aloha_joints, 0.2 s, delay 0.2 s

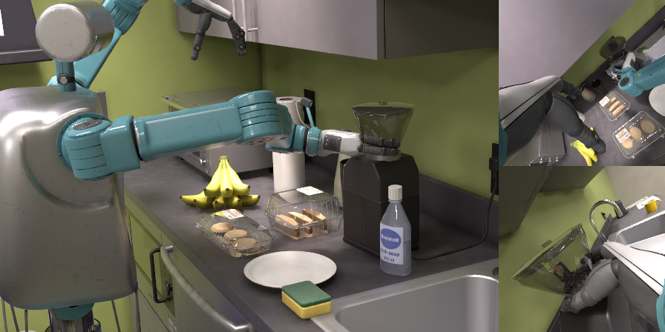R joints 104 20 -116 84 21 -90 -166, 698 -198 254, 98 7 -20, 7 -100 0, 85, tips 15 -3 125, 21 96 126, 4 98 125. L joints 144 17 -86 89 -78 97 -106, 409 29 467, 0 0 -100, -100 0 0, 96, tips 15 12 123, 21 -106 124, 4 -106 125. Torso joints 356. Camera -180 -1536 632, 37 89 -26, 92 -40 -5
[2.518, 0.293, -1.503, 1.559, -1.369, 1.700, -1.857, 1.00, 0.015, 0.012, 0.123, 0.021, -0.106, 0.124, 0.004, -0.106, 0.125, 1.821, 0.352, -2.019, 1.473, 0.375, -1.571, -2.893, 0.88, 0.015, -0.003, 0.125, 0.021, 0.096, 0.126, 0.004, 0.098, 0.125, 0.356]

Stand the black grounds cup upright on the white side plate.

[2.516, 0.296, -1.505, 1.561, -1.370, 1.698, -1.856, 1.00, 0.015, 0.012, 0.123, 0.021, -0.106, 0.124, 0.004, -0.106, 0.125, 1.785, 0.293, -2.018, 1.312, 0.374, -1.481, -2.916, 0.84, 0.015, -0.001, 0.124, 0.021, 0.095, 0.125, 0.004, 0.096, 0.125, 0.356]
